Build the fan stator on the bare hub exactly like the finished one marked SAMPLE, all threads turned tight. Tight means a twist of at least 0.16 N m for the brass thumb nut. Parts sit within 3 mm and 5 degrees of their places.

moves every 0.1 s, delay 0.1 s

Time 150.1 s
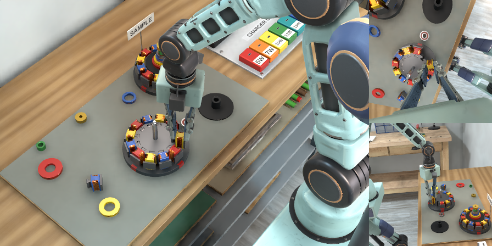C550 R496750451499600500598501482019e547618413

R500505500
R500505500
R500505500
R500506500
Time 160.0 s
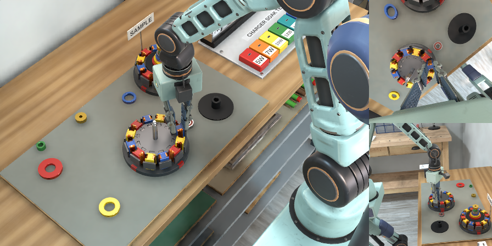C550 R495752459501600500594499534019e544621420

R500505500
R500503500
hold
hold
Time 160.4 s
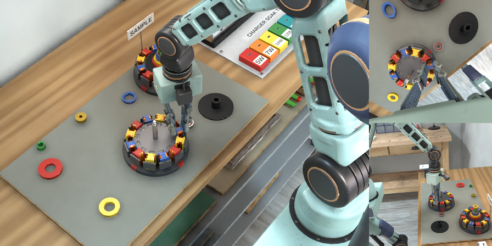C550 R495754459501600500594499534019e543622421

R500500500
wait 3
R500500500500500500511
hold
hold
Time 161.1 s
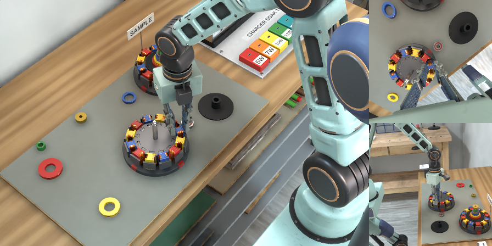C550 R495754459501600500594499534027e543622421

hold
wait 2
R500492500
R502485502500500500505
R508484510
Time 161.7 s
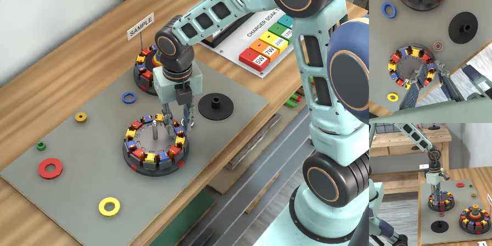C550 R495753459501600500594499534030e544621420

R516489520
R527494532
R536498541
R540501546
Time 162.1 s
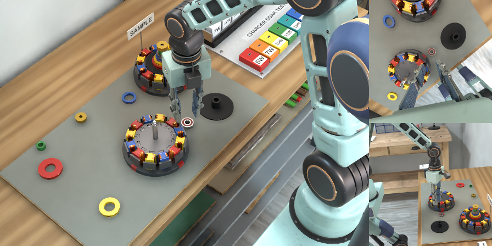C550 R501747467501600500594499534035e548620420

R538503544
R529511533500501500500
R519519522
R509519511
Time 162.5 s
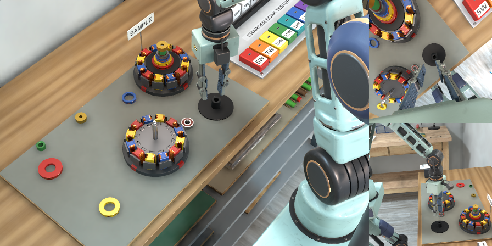C550 R517749485501600499594500533035e552623428

R503514504
R500507500
hold
hold
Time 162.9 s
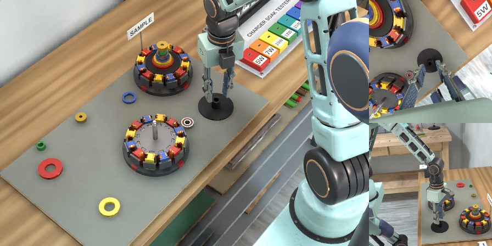C550 R520756488501600500594499533035e551625433

hold
hold
R499506501
R498513501500499501500
R499515501
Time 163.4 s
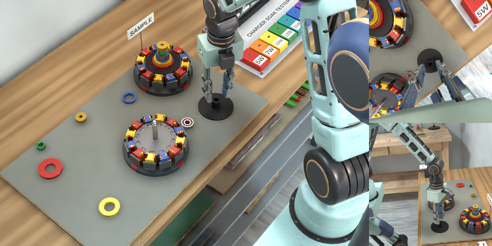C550 R519757488501600500594499533035e550625434

R500513500
R500509500
hold
R500501500
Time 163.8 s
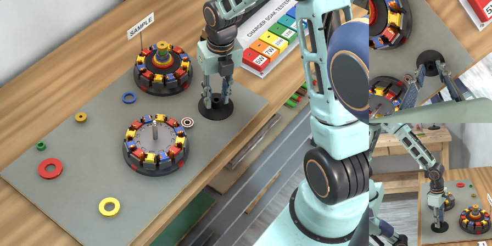C550 R519762488500600500594500534035e549628437

R500500500500500500465
hold
hold
hold
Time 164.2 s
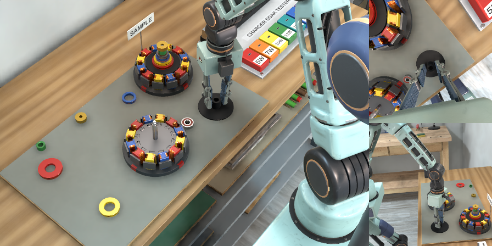C550 R519762488500600500594500534025e549628437

hold
hold
hold
hold
R498495499
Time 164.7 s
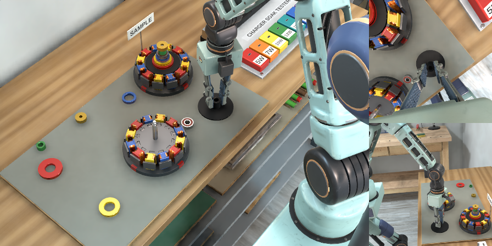C550 R519762488500600500594500534023e549628437

R496488496
R490477490
R484469485
R478466479
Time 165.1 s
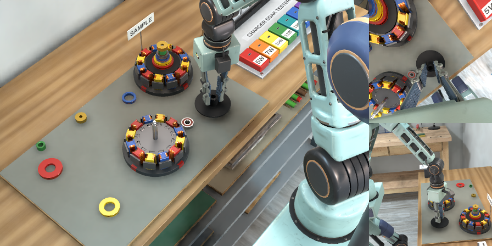C550 R516755486500600500594500534023e550625433

R473466476
R471466474
R470466473
R471472474
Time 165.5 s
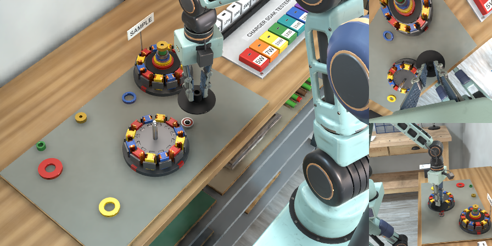C550 R504740475500600500594500534023e550620421

R471477474
R472488474
R471496474
R472500475
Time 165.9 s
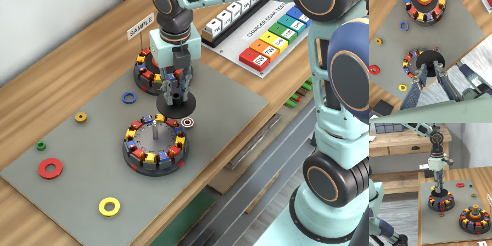C550 R492732464500600500594500534023e550618414

R474501476499500500500
R481501482
R487502489
R494504495
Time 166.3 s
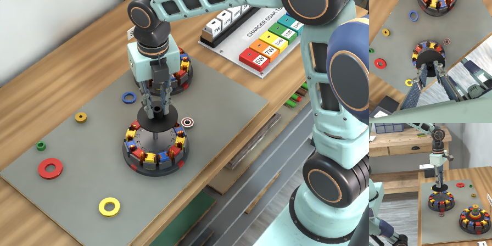C550 R482732455501600500594499534023e546619414

R498506498
hold
R500501500
hold
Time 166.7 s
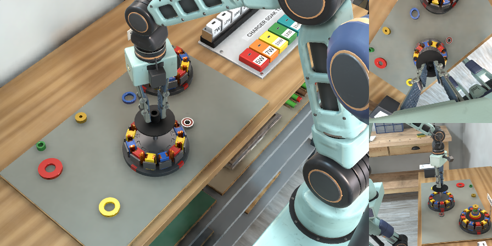C550 R481734454500600499594500534023e545619414

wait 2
R499501500501500500500
R499503500502500500500
R499505500
R500507501
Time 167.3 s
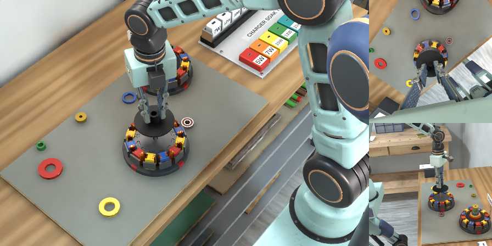C550 R481735454500600501594499534023e545619414

R500510501
R500512500
R500513499
R500515500
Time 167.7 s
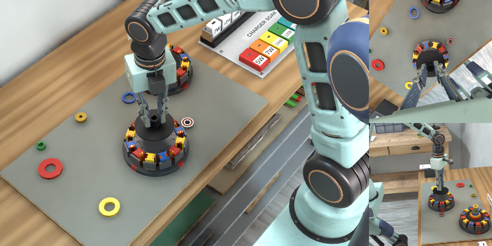C550 R481740454501600501594499534023e543620415

R500516500
R500515500e496504509
R500514500
R500513500
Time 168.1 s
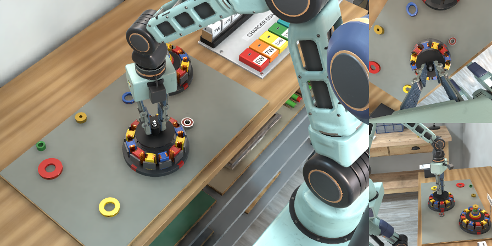C550 R481746454501600501594499534023e541622418

R500511500
R500508500
R500505500
R500503500
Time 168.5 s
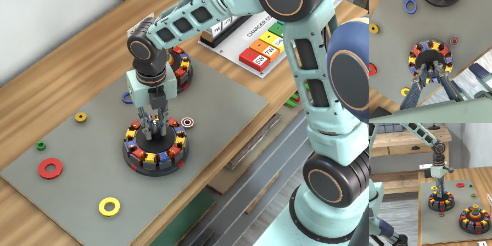C550 R481751454500600501594499534023e539623420

hold
hold
R500500500
hold
hold
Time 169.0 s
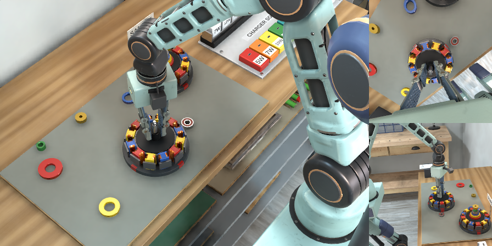C550 R481751454500600501594500534023e539623421

hold
R500500500500500500510
R500500500500500500507
hold
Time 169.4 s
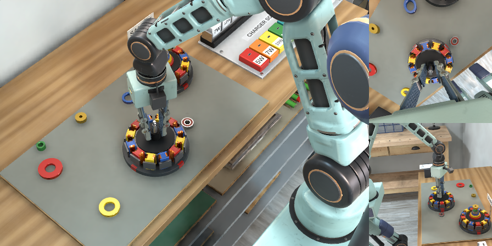C550 R481751454500600501594499534030e539623421

hold
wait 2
R500492500
R500482500
R500467500
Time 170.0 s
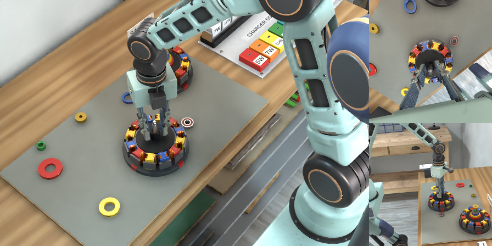C550 R481750454500600501594499534030e539623420

R498456500
R492459498
R482471496500500499540
R465485492
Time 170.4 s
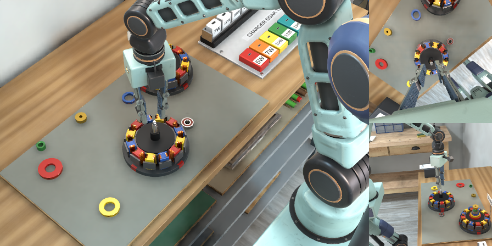C550 R479733454500600501594500534030e545619414

R451497488
R440507486499500500500
R436515485
R434526485
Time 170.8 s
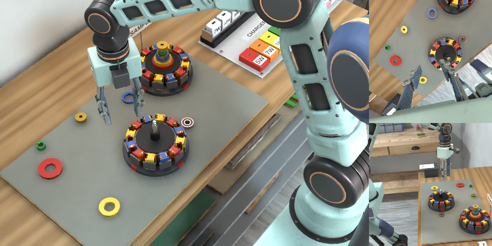C550 R460731449501600501594499534065e533625418

R435536485
R437542486
R443543488500500502500
R457541490
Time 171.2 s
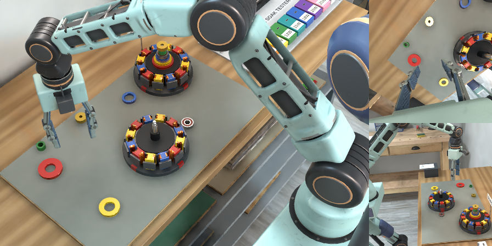C550 R432744443502600500594498534070e510642422

R472537494
R485526498
R495515500
hold
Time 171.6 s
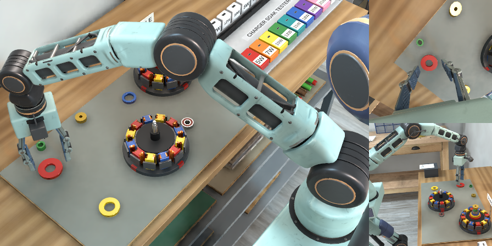C550 R418760440501600500594499534070e497657422

R500502500
hold
hold
hold
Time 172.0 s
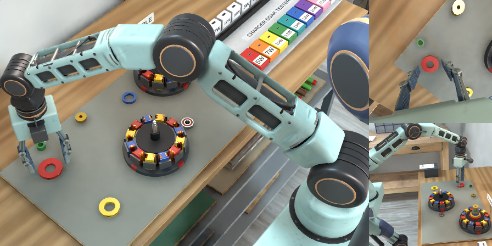C550 R418761440500600501594500534070e497657422

R499504500
R499508500
R499510500
R499509500
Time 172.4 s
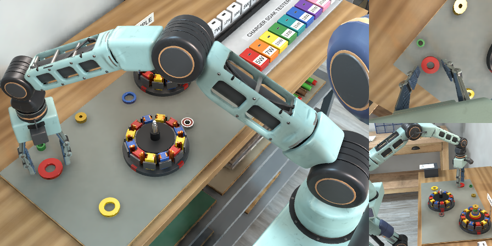C550 R418763440500600501594500534070e497658422

R500506500
R500503500
hold
R500500500499500500460
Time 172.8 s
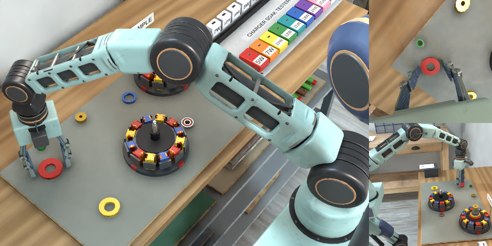C550 R418766440500600501594500534070e496659422

R500500500499500500460
R500500500500500500460
R500500499500500500460
R500500500500500500490
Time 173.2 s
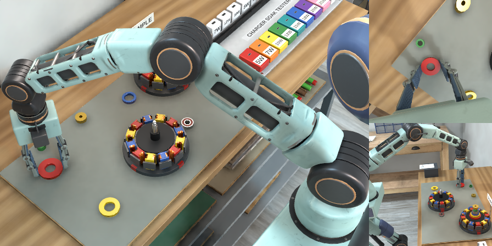C550 R418766440500600500594500534057e496660423

R500500500500500500490
R500500500500500500490
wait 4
R502495501
R506488501
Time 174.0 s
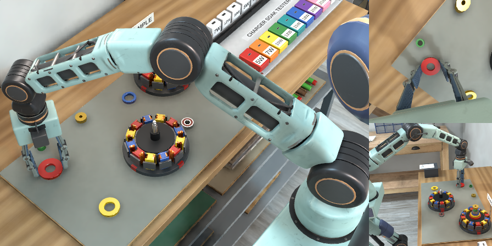C550 R418766440500600500594500534056e496659423

R515477503
R525469506
R534465508e531465504
R539465509500500499500
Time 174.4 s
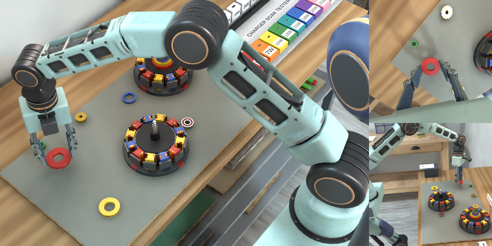C550 R426755441499600500594501534056e502650423

R542465510
R544465510
R544468510
R544471510
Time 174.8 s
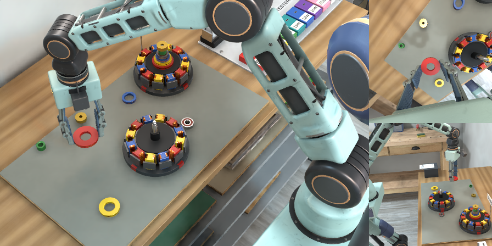C550 R444740446499600500594501534056e519635422

R543481510
R543491509
R543498510
R542500510
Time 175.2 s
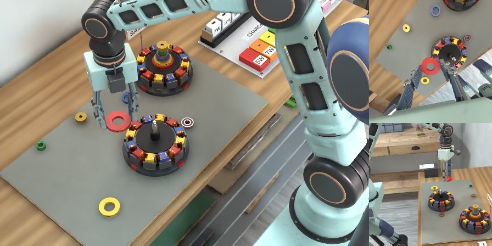C550 R463733450500600500594500534056e534625419

R538500509
R534500508
R524502505
R514505503
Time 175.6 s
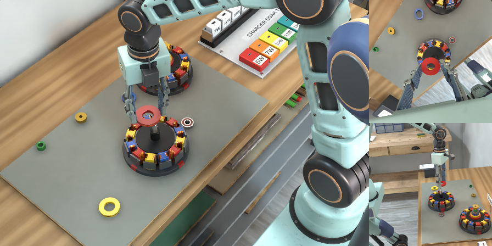C550 R479733453500600500594500533056e544620415

R505513502
R501520501
R499524500
R500523499
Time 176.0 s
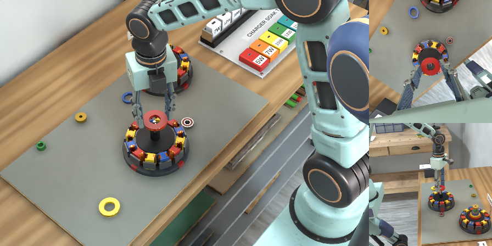C550 R481739454500600500594500533056e544620416

R500517500
R500509500
R500504500
hold
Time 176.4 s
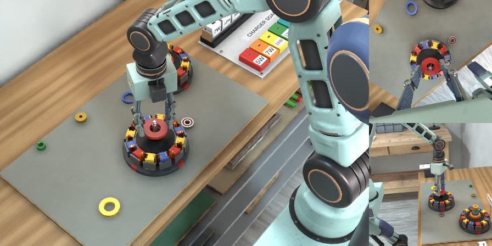C550 R481746454500600500594500534056e541622419

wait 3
R500500501
R499502501
R499503501499501500500
R500504501
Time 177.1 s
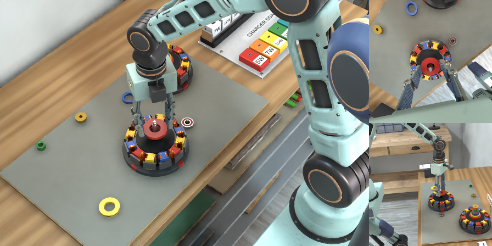C550 R481746454500600500594500533056e540622419

R500505501
R500505500
R500505499
R500505500
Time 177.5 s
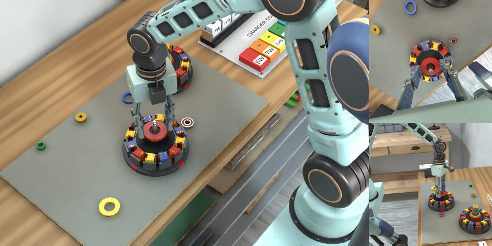C550 R481748454500600499595500533056e539623420

R500505500
R500505500
R500505500
R500505500
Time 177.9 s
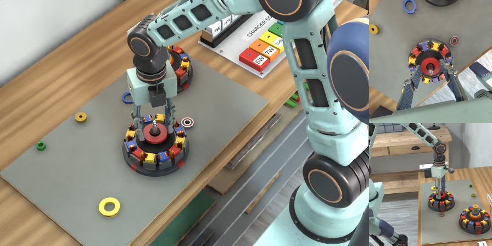C550 R481751454500600499595500533056e539624421

R500505500
R500505500
R500504500
hold
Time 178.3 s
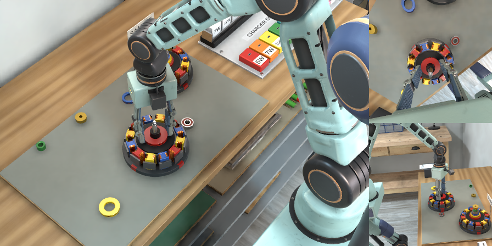C550 R481753454500600499595500533056e538624422

hold
R500500500500500500510
R500500500500500500508
hold
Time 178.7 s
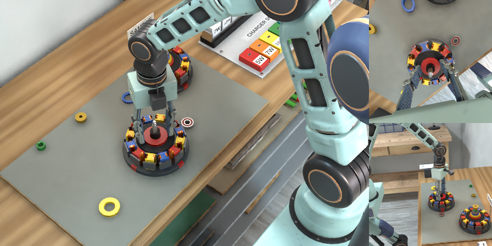C550 R481753454500600499595500533063e537624422

hold
hold
hold
R500491499
R499483497500500500496
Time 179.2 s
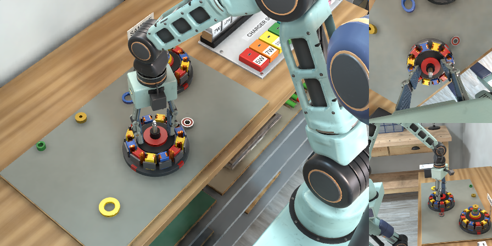C550 R481753454500600499595500533064e537624422

R497483488
R494490477
R488495462
R482498451
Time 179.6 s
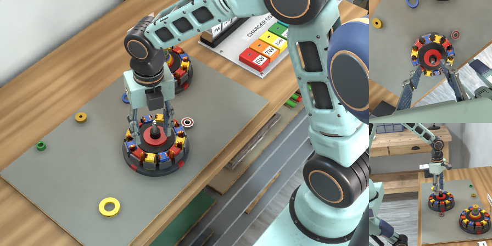C550 R479747447500600499595500533060e540622418

R476500446
R470502448
R465508454500500500500e475509497
R463517459
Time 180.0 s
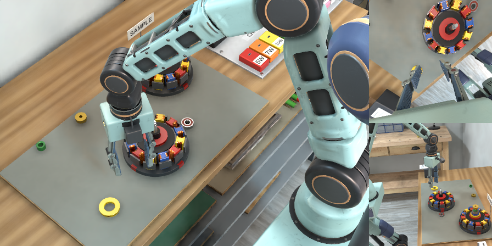C550 R468747425500600500595500533060e536622411

R469527470
R479531481
R489524491
R496514498
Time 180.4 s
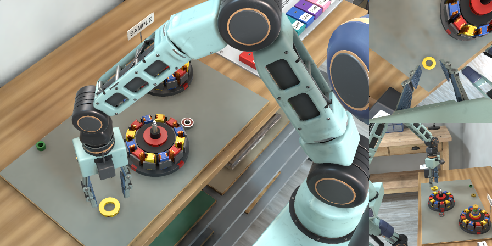C550 R456758413501600500595499533060e522629411

R500506500
hold
hold
hold
hold
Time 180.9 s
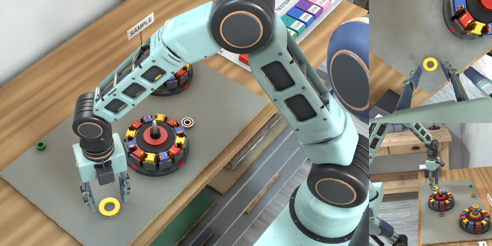C550 R456761413500600500595500533060e519630411

R500504500
R499508500
R499511500
R500510500
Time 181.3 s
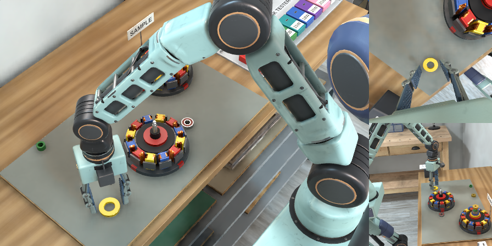C550 R455763413500600500595500533060e518631412

R500506500
R500502500
hold
R500500500501500500460
